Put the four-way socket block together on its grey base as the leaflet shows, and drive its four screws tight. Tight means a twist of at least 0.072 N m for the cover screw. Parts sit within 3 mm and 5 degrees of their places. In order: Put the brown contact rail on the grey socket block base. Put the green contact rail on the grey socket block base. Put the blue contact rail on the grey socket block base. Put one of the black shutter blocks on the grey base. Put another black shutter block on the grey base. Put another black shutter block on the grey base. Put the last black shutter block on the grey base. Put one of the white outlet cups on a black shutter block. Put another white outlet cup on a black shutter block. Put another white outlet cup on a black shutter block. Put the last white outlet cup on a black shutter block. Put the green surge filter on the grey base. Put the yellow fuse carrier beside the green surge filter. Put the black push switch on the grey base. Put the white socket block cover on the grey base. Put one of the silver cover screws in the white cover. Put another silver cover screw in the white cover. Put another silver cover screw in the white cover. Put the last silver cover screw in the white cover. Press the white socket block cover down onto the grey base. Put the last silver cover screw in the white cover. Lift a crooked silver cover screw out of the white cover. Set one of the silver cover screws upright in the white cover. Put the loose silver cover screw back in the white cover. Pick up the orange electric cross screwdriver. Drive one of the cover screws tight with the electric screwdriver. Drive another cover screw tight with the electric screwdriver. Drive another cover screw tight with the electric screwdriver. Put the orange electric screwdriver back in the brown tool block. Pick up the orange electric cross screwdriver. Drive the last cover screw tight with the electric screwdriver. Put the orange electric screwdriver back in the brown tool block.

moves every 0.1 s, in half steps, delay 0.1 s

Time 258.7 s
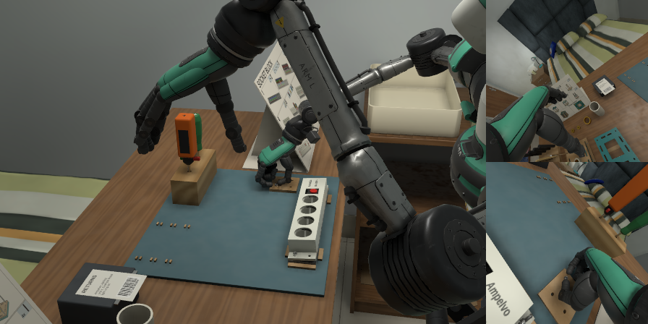C527 R516692588505600499401504485003t518533607i518560608m506544574r490540566l479539560e612605594 L480580420500600500598500479096t515512623i521394624m504394625r487393622l472396602e542590367

Rt500497499
Ri500495500
Rt500500499i500499500
Rt500504499i500498498m500500499r500500499l500500499
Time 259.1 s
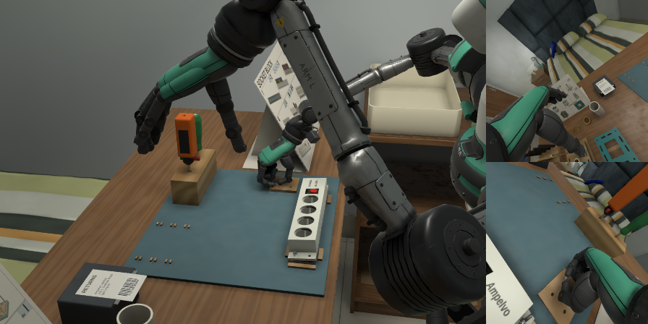C527 R516692588505600499401504485002t518531606i519554608m506544574r490540566l479539560e612605594 L480580420500600500598500479096t515512623i521394624m504394625r487393622l472396602e542590367

Ri500498498m500500497r500500497l500500497
Rl501500497
Rt500502499m500500497r500500497
Ri500497499m500500497r500500497l501500498
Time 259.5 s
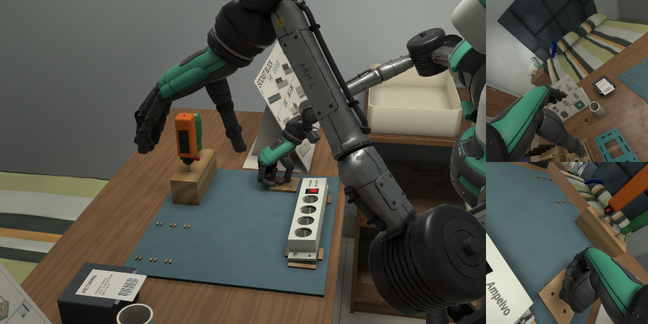C527 R517692588505600499401505485000t518535605i519554607m506544571r491540563l479539557e612605594 L480580421500600500598500479096t515512623i521394624m504394625r487393622l472396602e541590367

Rt500502500m500500497l500500498
Rm500500497r499501498
hold
Rm500500498l500501499
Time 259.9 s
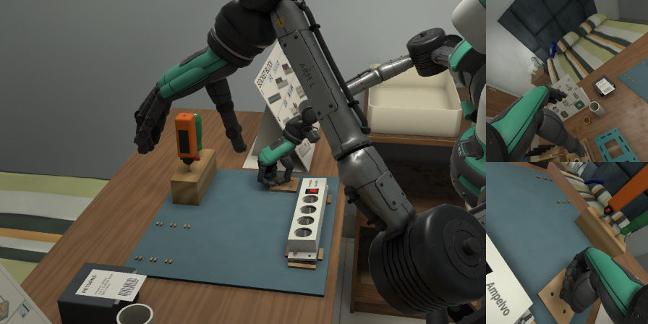C527 R516692588505600499401504485000t517535606i519553607m506544568r490541560l479539555e612605594 L480580421500600500598500478096t515512623i521394624m504394625r487393622l472396602e541590367

R500498500
R500492500
R500482500
R500472500t501503498r500501499l500501499
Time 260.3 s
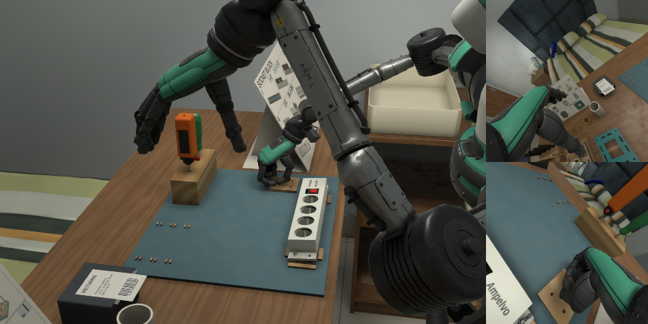C527 R516691588505600498401505484000t517535606i519553607m507544566r490541560l479540554e612605594 L480580421500600500598500479096t515512623i521394624m504394625r487393622l472396602e542590367

R503468500
R503466495500494500500t500502499i500498499
R503460485500486500500t500501500i500498500
R504458471500472500500t500503502i500500502m500500508r500498507l501498506
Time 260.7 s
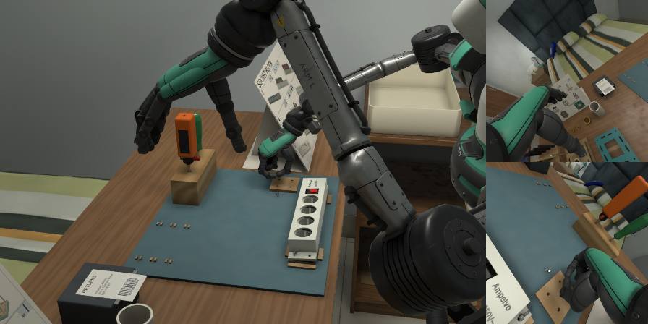C527 R517684587505600499402504482000t518537605i519551606m507544566r490542559l478541553e615603595 L480579420500600500598500479096t515512623i521394624m504394625r487393622l472396602e542590367

R508462457498460501500i500500501
R509468445498450501500t500504501
R511474441497446503500t500500499e492494499
R507482452497456503500t500502498i500497498m500500499r500501499l500500499
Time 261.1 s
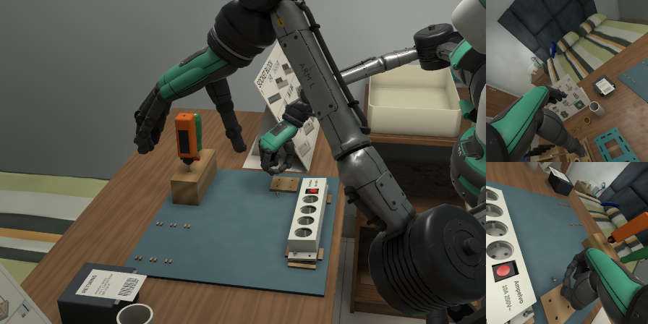C527 R518677578504600500411503455000t518540607i519552608m507544574r490540566l479539559e616602595 L480580420500600500598500479096t515512623i521394624m504394625r487393622l472396602e541590367

R504490476498476501500m500500497r500501498l500500498
Rm500500497r500500497l501500497
Rm500500497r500500497
R500498500500500500500
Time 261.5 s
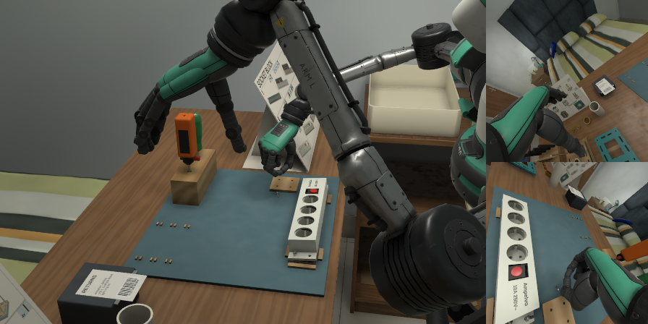C527 R519675573503600500419502442000t517539606i519551607m507544571r490540563l479539557e614601595 L480580420500600500598500478096t515512623i521394624m504394625r487393622l472396602e542590367

R500494500500502500500t501500500i500501500l500501500
R500486503500506500500t500495502i499507500m500500502r500500502l500500501
R498496507499518498500t500491500i498512500m500499503r500501503l500500502
R496514511497530500500t500491500i499511500m499499503r500500502
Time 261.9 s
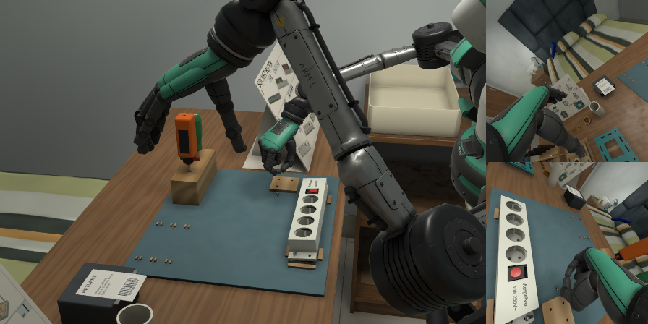C527 R519674574503600499417502444000t518537607i519555607m507544571r490540563l479539557e615601595 L480580420500600500598500479096t515512623i521394624m504394625r487393622l472396602e542590367

R494536515496540498500t500494500m499500502r500500502l500500502
R494546518494548499500t500498500m500501502
R493546516494548499500
R494542515496542501500
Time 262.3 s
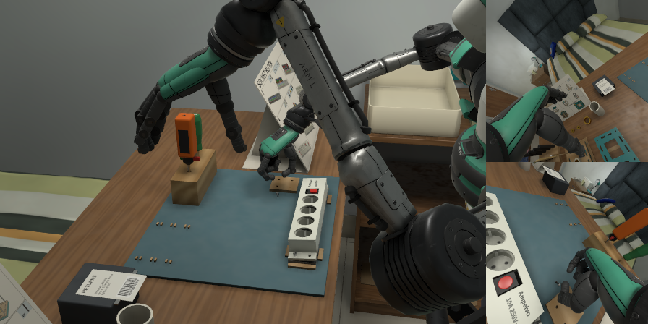C527 R517681577504600495405502470009t518530606i518564607m506543574r490541565l479539559e615602595 L480580421500600500598500479096t515512623i521394624m504394625r487393622l472396602e542590367

R496536511497532500500
R498532507498520501500
R500520503500510500500
R501508502
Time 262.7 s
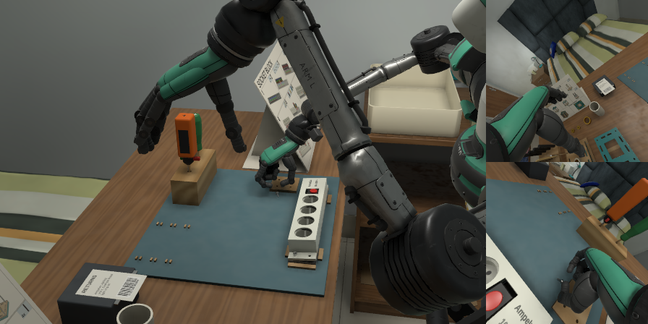C527 R517688579502600492401501489009t518530606i518564607m507544574r490541566l479539559e615603595 L480580420500600500598500479096t515512623i521394624m504394625r487393622l472396602e542590367

hold
hold
R500506500501500502500
R501514502
R501520502500500503500
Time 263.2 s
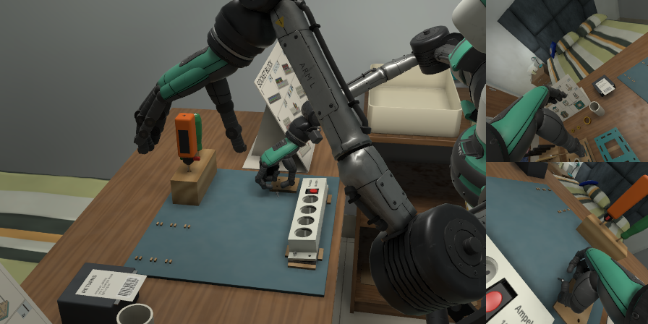C527 R517689579502600493401501490009t518530606i518564607m507544574r490541566l479539559e614604595 L480580420500600500598500479096t515512623i521394624m504394625r487393622l472396602e542590367

R498518501
R500512500
hold
hold
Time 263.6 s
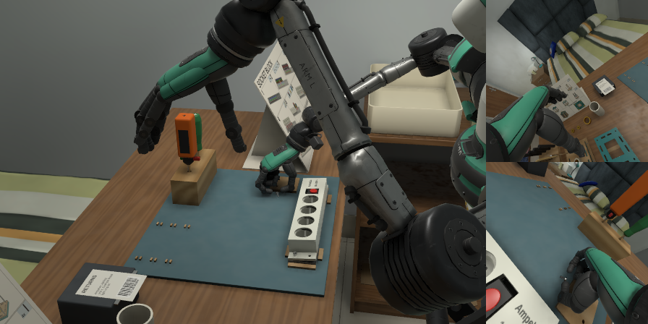C527 R517693579501600493401500490009t518530606i518564607m507544574r490541566l479539559e614605594 L480580421500600500598500479096t515512623i521394624m504394625r487393622l472396602e542590367

Rt500503500i500498500
Rt500505500i500495500
R500500500
Ri500495500
Ri501495500
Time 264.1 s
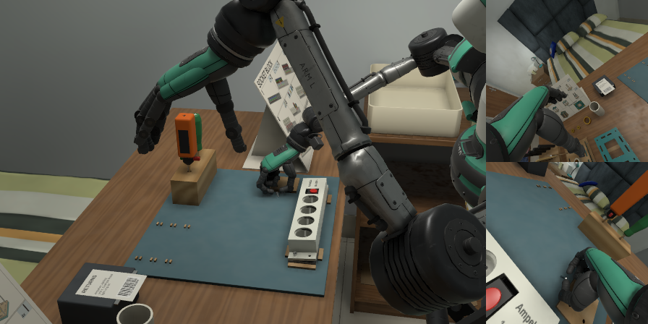C527 R517693579501600493401500490003t518534606i518560608m507544574r490541566l479539559e614605594 L480580421500600500598500479096t515512623i521394624m504394625r487393622l472396602e542590367

Rt500501500i501495500
Rt500502500i501495500
Rt500503500i500495500
Rt500500499i500499499
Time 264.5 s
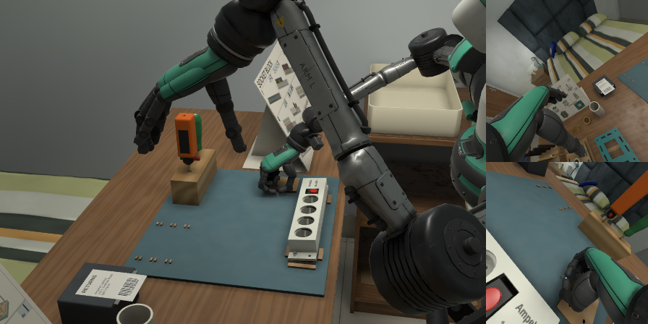C527 R517693579501600493401500490000t518535607i519555608m507544574r490541566l479539559e614605594 L480580420500600500598500479096t515512623i521394624m504394625r487393622l472396602e542590367

Rm500500498r500500499l500500499
Rm500500497r500500498l500500498
Rt500502499i500498500
Rm500500498r500500498
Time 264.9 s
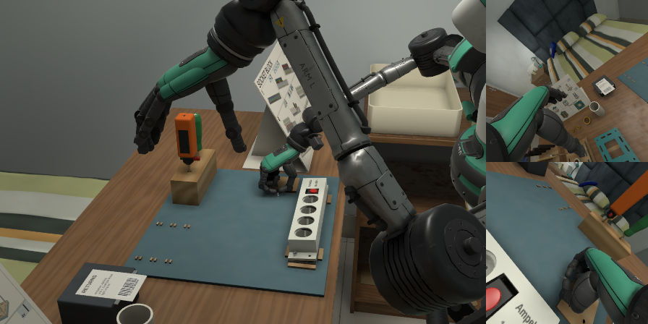C527 R517693579501600493401500490000t518535606i519554607m507544573r490541565l478539558e614605594 L480580421500600500598500479096t515512623i521394624m504394625r487393622l472396602e542590367

Rl501501499
hold
hold
R500498500
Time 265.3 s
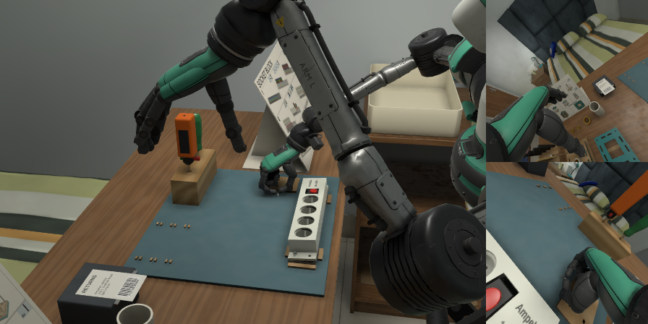C527 R517693579501600493401500490000t517535606i519554608m507544571r490541563l479540557e614605594 L480580420500600500598500479096t515512623i521394624m504394625r487393622l472396602e542590367

R500494500
R500486500503502500500
R501480502504504499500
R501482502510508500500
